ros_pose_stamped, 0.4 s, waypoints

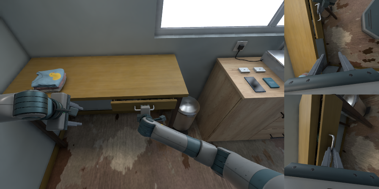R 633 -42 765, 79 -1 -62, -62 0 -79, 10. L 486 267 949, 42 -8 -90, -90 1 -43, 58. Base. Head -3 49. Camera 133 -2 1489, 66 -3 -75, -5 -100 0
right_pose: {position: {x: 0.6333, y: -0.0416, z: 0.7650}, orientation: {x: -0.636, y: 0.635, z: -0.312, w: 0.307}}
right_gripper: {position: 0.0098}
left_pose: {position: {x: 0.4856, y: 0.2667, z: 0.9486}, orientation: {x: -0.681, y: 0.698, z: -0.182, w: 0.127}}
left_gripper: {position: 0.0583}
base: {forward: 0.0000, left: 0.0000, turn_left: 0.000}
head: {pan: -0.050, tilt: 0.851}

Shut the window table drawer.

right_pose: {position: {x: 0.6592, y: -0.0415, z: 0.7679}, orientation: {x: -0.634, y: 0.634, z: -0.315, w: 0.311}}
right_gripper: {position: 0.0001}
left_pose: {position: {x: 0.4857, y: 0.2676, z: 0.9486}, orientation: {x: -0.681, y: 0.696, z: -0.185, w: 0.129}}
base: {forward: 0.0004, left: 0.0002, turn_left: 0.000}
